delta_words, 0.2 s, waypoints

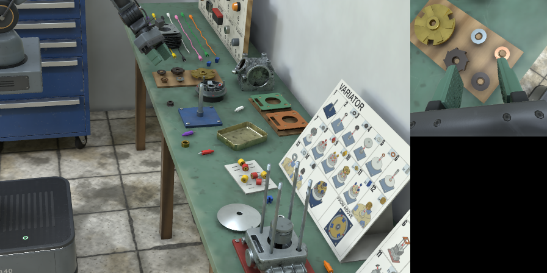R -107 869 2048, 62 69 -38, -52 -1 -86, 50. Base. Camera 946, 3 50 87, 100 -6 0

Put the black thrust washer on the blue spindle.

R right 1 down 7 tipaway 0
